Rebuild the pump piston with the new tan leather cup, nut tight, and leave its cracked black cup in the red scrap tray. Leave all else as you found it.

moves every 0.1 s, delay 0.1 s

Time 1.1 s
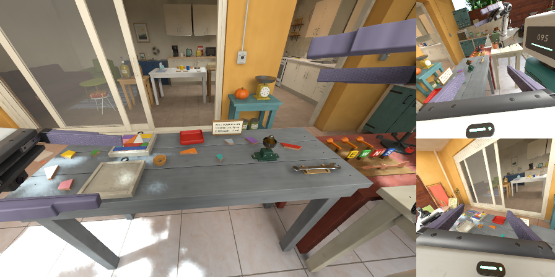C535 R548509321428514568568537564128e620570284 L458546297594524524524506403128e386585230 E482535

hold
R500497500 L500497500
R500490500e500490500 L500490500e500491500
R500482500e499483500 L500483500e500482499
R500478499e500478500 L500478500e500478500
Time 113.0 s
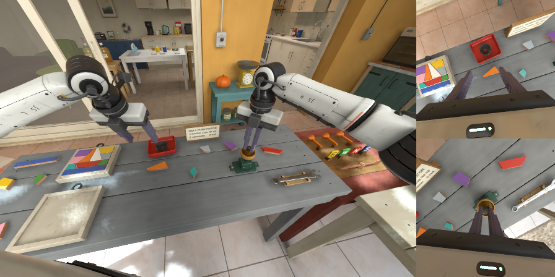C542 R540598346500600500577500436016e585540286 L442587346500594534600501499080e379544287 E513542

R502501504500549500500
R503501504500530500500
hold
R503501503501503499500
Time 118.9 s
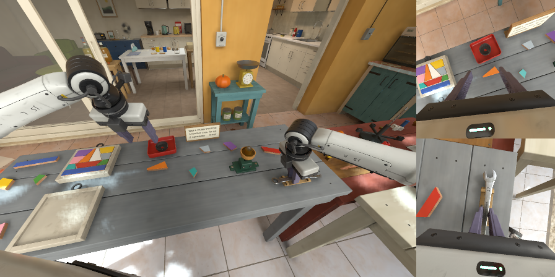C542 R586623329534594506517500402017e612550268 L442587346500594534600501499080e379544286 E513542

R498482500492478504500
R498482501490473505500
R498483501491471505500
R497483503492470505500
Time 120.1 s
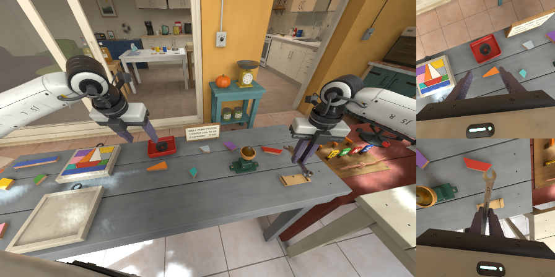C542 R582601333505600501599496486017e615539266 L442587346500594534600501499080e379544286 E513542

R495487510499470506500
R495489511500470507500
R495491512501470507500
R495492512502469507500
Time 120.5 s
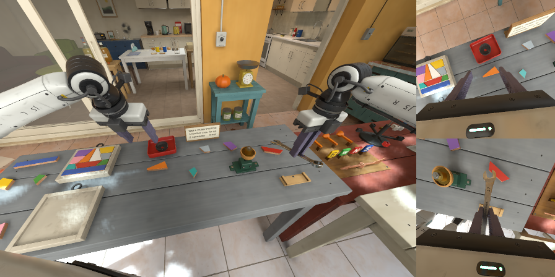C542 R580595337494600500595506532017e612538269 L442587346500594534600501499080e379544286 E513542

R494493512503469507500
R495495513504470507500
R495496513505470507500
R495498513506470507500
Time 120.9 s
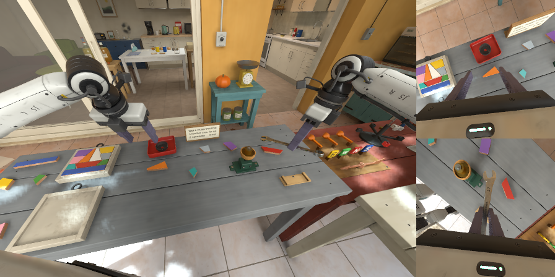C542 R578592343483599498569513572017e608538273 L442587346500594534600501499080e379544286 E513542

R495499512506471508500
R495501511507471508500
R495503510508471507500
R496505507507474506500
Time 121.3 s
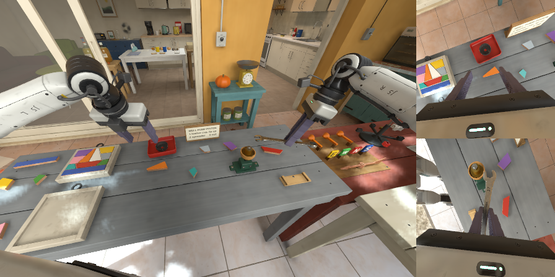C542 R575592348472596497528512595017e602539277 L442587346500594534600501499080e379544286 E513542

R498508504506479506500
R499511501504488504500
R500513500
R500508500
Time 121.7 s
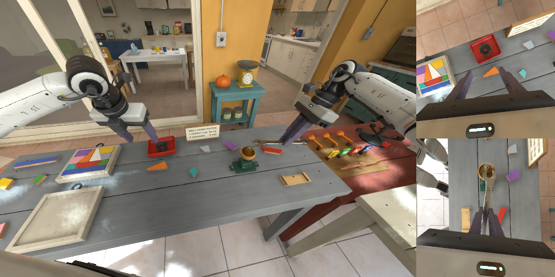C542 R574595350466594495498504600017e599541279 L442587346500594534600501499080e379544286 E513542

hold
hold
R501499500
hold
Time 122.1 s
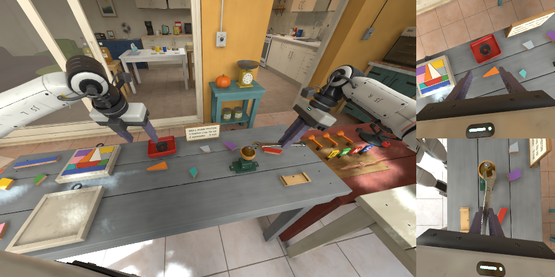C542 R574598350466594495497504600017e599542279 L442587346500594534600501499080e379544286 E513542

hold
hold
R497500499
R493500498
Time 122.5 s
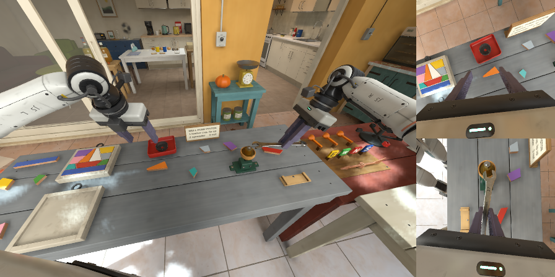C542 R574598350466594495497504600017e599542279 L442587346500594534600501499080e379544286 E513542

R491500496499499500500
R489499496
R488499496
R489499496
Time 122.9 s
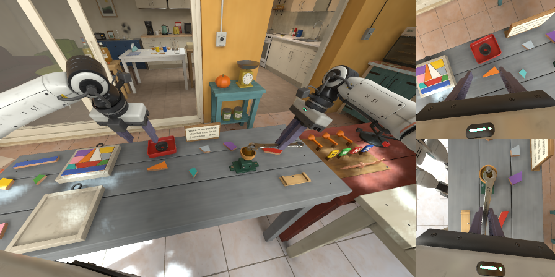C542 R570598349466594494496505600017e600542278 L442587346500594534600501499080e379544286 E513542

R492500497
R494500498
hold
R499499500
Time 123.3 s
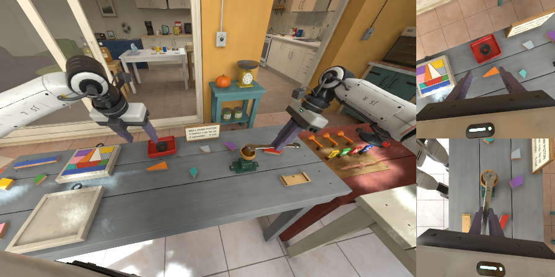C542 R567598348466594494496505600017e601543278 L442587346500594534600501499080e379544286 E513542

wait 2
R499499496500504500500
R500499491500509500500
R499500487500513501500
R498500484499516501500
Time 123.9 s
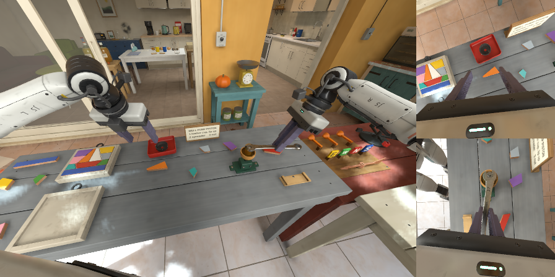C542 R567598346466594496500504600017e605544275 L442587346500594534600501499080e379544286 E513542

R497500483499518501500e524501478
R496500483499518501500
R494499483499517501500
R493499483499517501500
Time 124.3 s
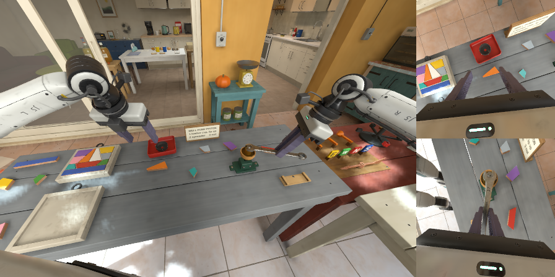C542 R566598339466594507529504596017e615545265 L442587346500594534600501499080e379544286 E513542

R491499483499518501500
R490499483499518501500
R489499484499517501500
R488500484499518502500
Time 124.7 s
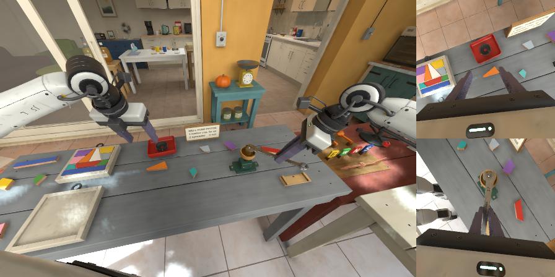C542 R563598332470594515553503585017e621545258 L441587346500594534600501499080e379544286 E513542

R486500484499518502500
R485499485499518501500
R483499486499518501500
R482499487499518501500
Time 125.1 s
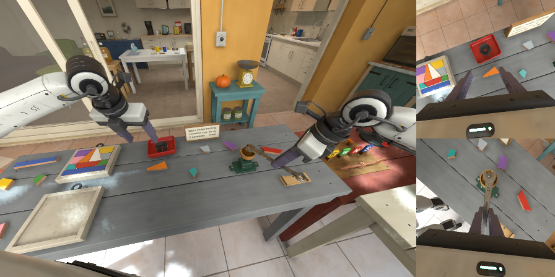C542 R558598327475594523574503567017e624545254 L441587346499594534600501499080e379544286 E513542

R481499488499518502500
R480499489499518502500
R479499490499518502500
R478499491499519502500
